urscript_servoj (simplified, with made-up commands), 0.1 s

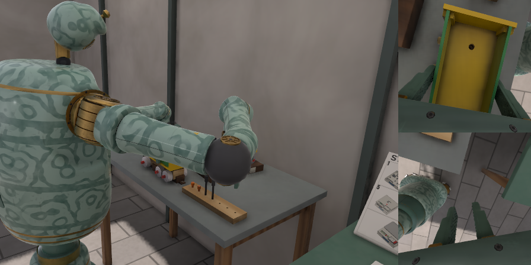R joints 80 70 -72 120 125 -116 -123, 400 -330 221, 0 0 -100, 50 -86 0, 26. L joints 55 32 -48 75 102 -105 -29, 543 206 79, -1 -30 -95, -100 2 0, 91. Torso joints 355. Base. Camera -242 -958 658, 60 73 -31, 78 -62 4
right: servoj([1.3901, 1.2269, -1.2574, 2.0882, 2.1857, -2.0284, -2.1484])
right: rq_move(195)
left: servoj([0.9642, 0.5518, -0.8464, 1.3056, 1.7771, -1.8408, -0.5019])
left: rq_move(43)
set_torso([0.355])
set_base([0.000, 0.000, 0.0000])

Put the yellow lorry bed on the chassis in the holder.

left: servoj([0.9579, 0.5530, -0.8435, 1.3096, 1.7687, -1.8310, -0.5082])
left: rq_move(67)
set_base([0.000, 0.000, 0.0001])
